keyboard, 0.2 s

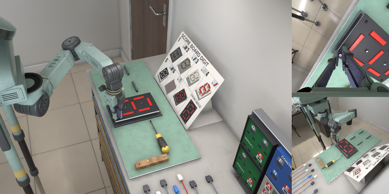R -132 1049 1033, 0 100 0, 59 0 81, 8. Base. Camera 1115, 0 67 74, 100 0 0

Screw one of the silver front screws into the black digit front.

> z15
